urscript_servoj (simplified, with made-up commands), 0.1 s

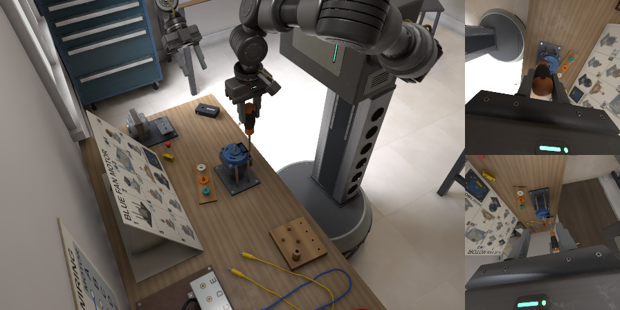R joints 116 58 -110 123 -41 28 -101, 448 -190 278, 0 69 -73, -100 0 0, 51. L joints 127 12 -109 117 -64 27 101, 427 81 271, 0 0 -100, 100 -7 0, 32. Torso joints 700. Base. Camera 819 681 895, -33 -59 -74, -85 53 -5
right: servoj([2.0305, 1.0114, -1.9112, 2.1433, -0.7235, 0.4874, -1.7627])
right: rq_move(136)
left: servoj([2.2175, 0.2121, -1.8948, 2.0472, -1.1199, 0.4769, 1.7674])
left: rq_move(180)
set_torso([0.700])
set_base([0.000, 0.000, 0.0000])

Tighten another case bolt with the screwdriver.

right: servoj([2.0301, 1.0106, -1.9114, 2.1423, -0.7233, 0.4876, -1.7630])
left: servoj([2.2281, 0.2126, -1.9162, 2.0503, -1.0939, 0.4800, 1.3241])
left: rq_move(255)
